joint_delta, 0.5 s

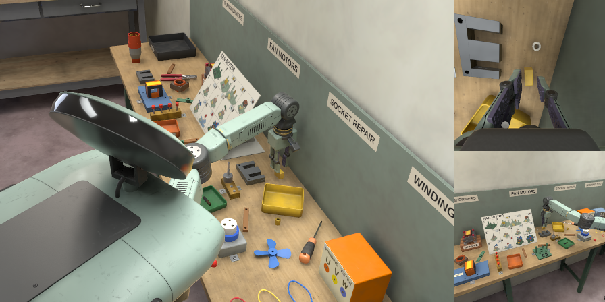R joints -38 96 81 54 93 96 95, 900 135 57, 10 2 -100, 93 -35 8, 28. Torso joints 619. Base. Camera -246 -538 1037, 64 51 -58, 64 -77 3

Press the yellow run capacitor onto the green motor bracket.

R493481510517508481493500
